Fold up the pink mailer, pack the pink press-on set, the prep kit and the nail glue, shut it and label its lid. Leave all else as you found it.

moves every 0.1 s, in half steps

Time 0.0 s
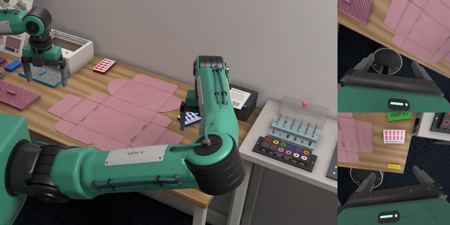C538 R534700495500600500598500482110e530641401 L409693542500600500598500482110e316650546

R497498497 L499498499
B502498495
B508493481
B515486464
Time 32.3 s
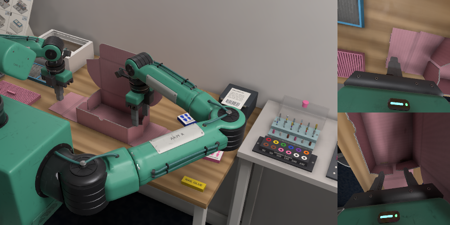C538 R485728542501600500546499589056e547678473 L406738581500600500589500454000e314677572

hold
hold
L497514515500504500500
L490528532500506500500
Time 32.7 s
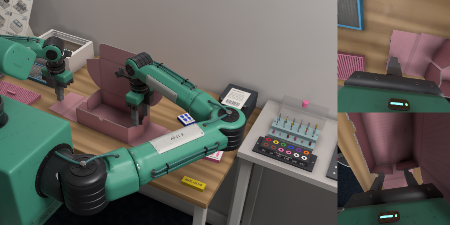C538 R485728542500600500546499589056e546678473 L406740584500600500588500452000e314678572

L476524533
L467510524500502500500
L477508512
L493512504
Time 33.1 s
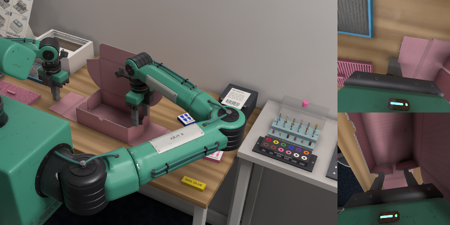C538 R485728542501600500546499589056e547678473 L401743588500600500587500451000e310680570

L504508498
L507502496
L509502495
L509500495499500498500
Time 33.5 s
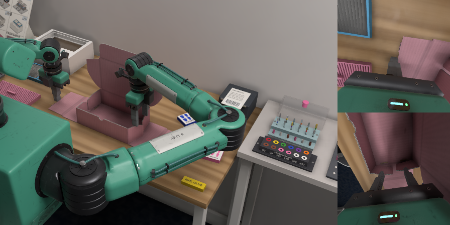C538 R485728542501600500546499589056e546678473 L402743588500600500587500451000e310680570

L506494495495500491500
L504486495491500482500
L506480495484500474500
L508474494482500469500e464502483
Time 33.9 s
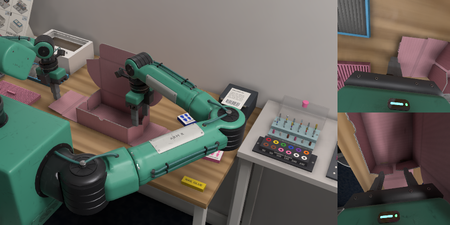C538 R485728542501600500546499589056e547678473 L402741588515599492586483452000e306681568

L514468493483500468500
L520466490483500468500
L527468483481500467500
L533472481482500469500
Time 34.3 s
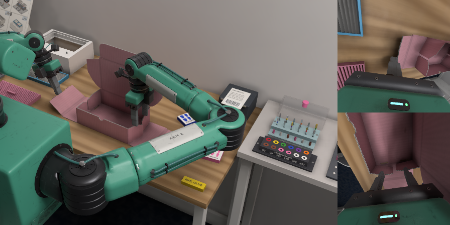C538 R485728542501600500546499589056e546678473 L405734586537591479579458456000e299683564

L540480477488500477500
L543490475494500488500
L547512473
L543528475497500495500
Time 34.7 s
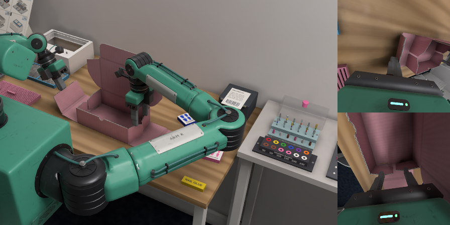C538 R485728542500600500546500589056e546678473 L414733582544586475575450458000e300685565

L533506481493500486500
L530486480490500480500
L520486487493500486500
hold
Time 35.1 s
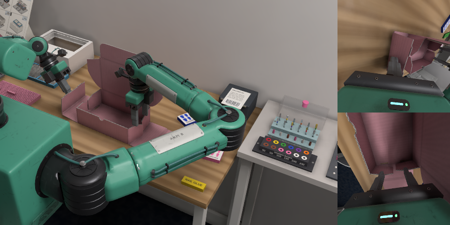C538 R485728542500600500546499589056e547678473 L418732579552580471570440461000e301687565

hold
hold
L501498497500500500540
L501498497500500500540
L503498496500500500540
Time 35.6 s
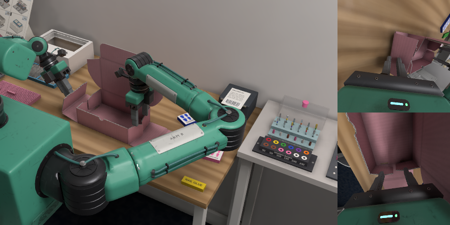C538 R485728542500600500546500589057e546678473 L418732579553580471570440461027e301688565

L503498496500500500532
hold
hold
L504504495495502494500
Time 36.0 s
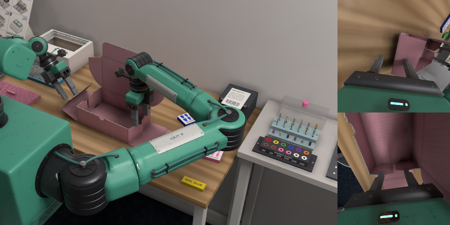C538 R485728542501600501546499589058e547678473 L418732579553580471570440461059e301688565

L512512492487502480500
L521516489486500473500e494528492
L530510484489498479500e504522498
L536498479493500486500e514512506
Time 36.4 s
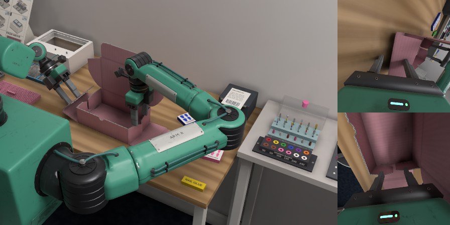C538 R485728542500600501546499589057e546677473 L422735577564568464559427467059e299692564

L538486478
L533476481500500500500
L529474483502500504500
L527474483504500507500
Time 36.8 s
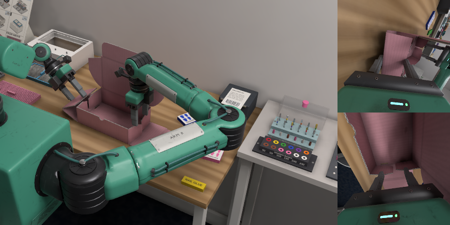C538 R485728542500600501546499589058e547677473 L428731573565566463558425467060e303692566

L524472485506500511500
L522476486507500514500
L525482487510500515500
L527486486511500517500
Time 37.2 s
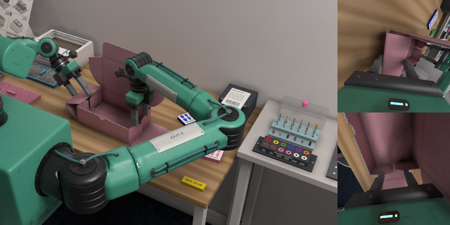C538 R485728542500600501546499589056e546677473 L433726570558574467564433463060e310687570

L527490483509500518500
L527496483509500518500
L527500483513500520500
L523500488511500517500
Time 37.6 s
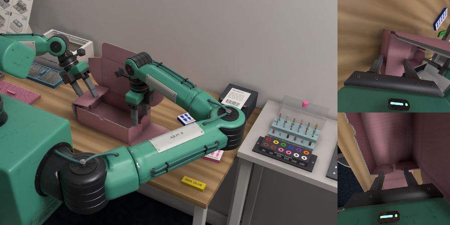C538 R485728542500600501546499589056e546677473 L438725567547584474573446458060e320681574

L512498494505500509500
hold
L500500500
hold
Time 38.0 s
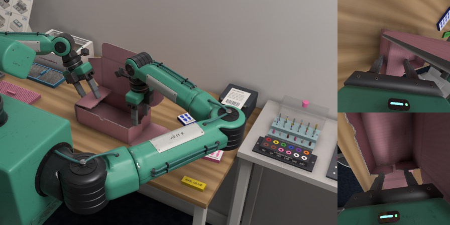C538 R485728542500600501546499589056e546677473 L440725567544586475575450457059e323680575

L500504504508500503477e507490501
L499514512522502509500
L501520515531502511500
L506520511535500511497
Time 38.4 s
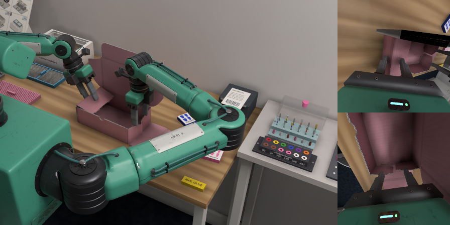C538 R485728542500600501546499589056e546677473 L440728569539591487577459451037e325677575

L506522508536496513500
L508524507535494511500
L507526510536494508500
L506526511536492508500e537484506
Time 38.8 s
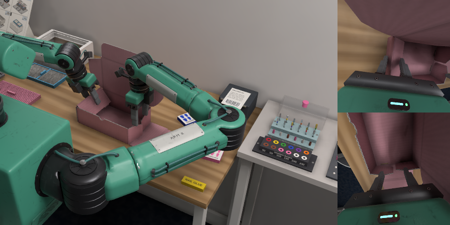C538 R485728542500600501546499589056e546677473 L441732571532594513581480445034e331673577

L503524514535492507500
L499522516536492504503
L498516517536492499500
L498508514532492497500
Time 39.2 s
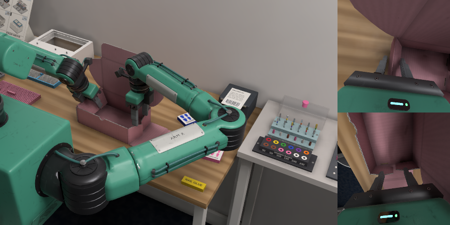C538 R485728542500600501546499589056e546677473 L441737574529587540585496447038e338672577

L498504513523494497500
L498504510512498498500
hold
hold
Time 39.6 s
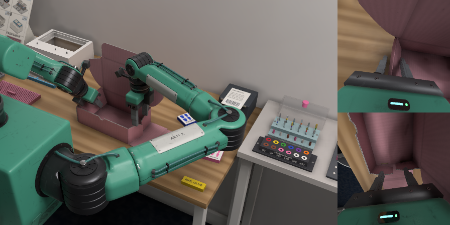C538 R485728542500600501546499589057e546677473 L441737575530582549586499449038e339673578

hold
hold
L497502504500498500471
hold
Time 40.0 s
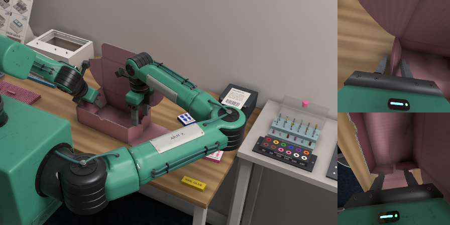C538 R485728542500600501546499589057e546677473 L441737575530582549586499449030e339673578

hold
hold
hold
hold
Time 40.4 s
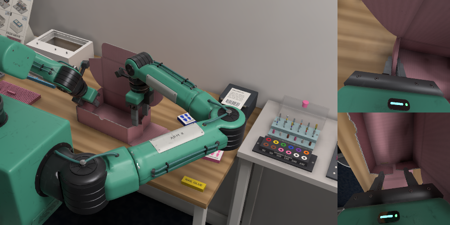C538 R485728542500600501546499589057e546677473 L441737576530582550586499449011e338673578

L502500499498500501497
hold
L504506498
L504516498
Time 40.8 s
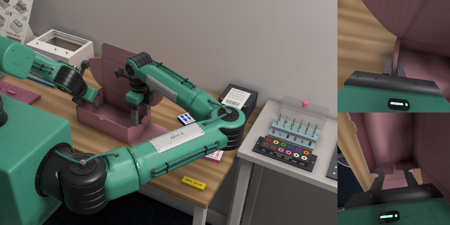C538 R485728542500600500546499589057e546677473 L440738576530582549586499449010e338673578

L503522496e512508501
L503530496
L503534496499500503500
L503536496
